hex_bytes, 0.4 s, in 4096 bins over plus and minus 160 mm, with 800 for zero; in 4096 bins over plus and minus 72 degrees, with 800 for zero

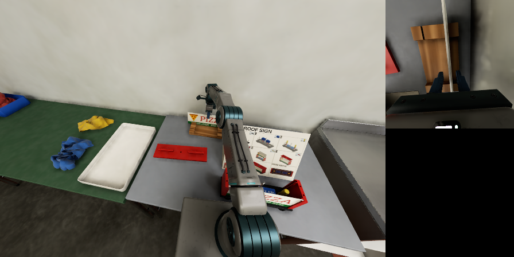R 122 655 755, -1 100 1, 19 -1 98, 30. Base. Camera 782, 0 73 68, 100 0 0

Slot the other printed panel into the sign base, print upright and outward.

7F780984C800800800FF1800800800
